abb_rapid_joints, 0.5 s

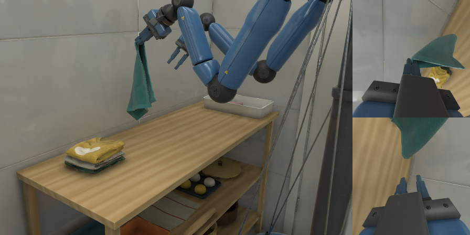R joints -18 23 110 19 -98 -93, 580 26 304, 40 48 -78, 73 35 59, 28. L joints -1 21 134 -6 -103 -87, 588 226 414, 78 8 -62, -62 -6 -79, 3. Torso joints 724. Base. Camera -256 1173 526, 55 -78 -31, -81 -58 2
T_ROB_R: MoveAbsJ [-18.3,22.8,110.5,19.1,-98.5,-93.2], vmax, fine, tool0;
T_ROB_R: g_MoveTo 28.1;
T_ROB_L: MoveAbsJ [-1.3,20.7,133.7,-5.8,-102.7,-86.9], vmax, fine, tool0;
T_ROB_L: g_MoveTo 2.8;
Set_torso [723.6];
Set_base [0.0,0.0,0.0];

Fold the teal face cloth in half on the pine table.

T_ROB_L: MoveAbsJ [-1.3,20.7,133.7,-5.8,-102.7,-86.7], vmax, fine, tool0;
T_ROB_L: g_MoveTo 0.3;
Set_base [0.0,-0.2,0.0];
